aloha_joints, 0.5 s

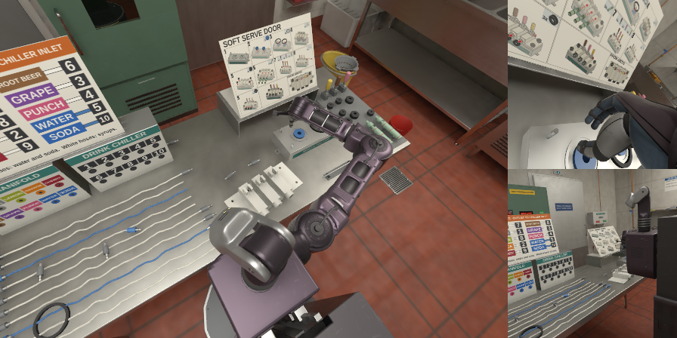R joints 99 79 -101 100 55 -73 71, 493 -456 950, 1 -3 -100, 73 -68 3, 24, tips 13 21 105, 20 58 105, 6 58 105, -9 34 55, -18 33 50. Torso joints 618. Base. Camera 5 58 1703, 42 -30 -86, -52 -85 4
[1.720, 1.370, -1.756, 1.746, 0.957, -1.277, 1.231, 0.30, 0.013, 0.021, 0.105, 0.020, 0.058, 0.105, 0.006, 0.058, 0.105, -0.009, 0.034, 0.055, -0.018, 0.033, 0.050, 0.618, 0.000, 0.000, 0.000]

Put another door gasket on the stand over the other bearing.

[1.724, 1.259, -1.781, 1.982, 0.965, -1.231, 1.221, 0.30, 0.013, 0.021, 0.105, 0.020, 0.058, 0.105, 0.006, 0.058, 0.105, -0.009, 0.034, 0.055, -0.018, 0.033, 0.050, 0.618, 0.000, 0.000, 0.000]
